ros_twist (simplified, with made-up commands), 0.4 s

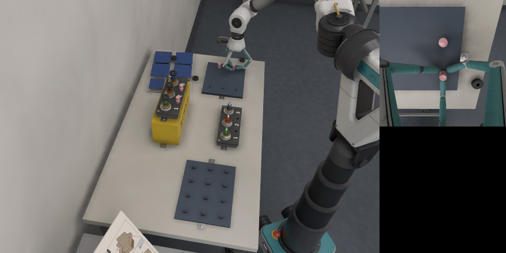R 59 -719 -3, 0 0 -100, -87 -50 0, 22, tips 0 -17 167, 15 9 167, -15 9 167. Base. Camera 743 461 1063, -25 -63 -74, -94 35 2

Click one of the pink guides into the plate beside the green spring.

twist: {linear: {x: 0.001, y: 0.001, z: 0.001}, angular: {x: 0.00, y: 0.00, z: 0.00}}
gripper: {position: 0.007}
thumb: {thumb_x: 0.000, thumb_y: 0.013, thumb_z: 0.000}
index: {index_x: -0.009, index_y: -0.005, index_z: 0.000}
middle: {middle_x: 0.007, middle_y: -0.003, middle_z: 0.000}
cmd_vel: {linear: {x: 0.000, y: 0.000}, angular: {z: 0.000}}
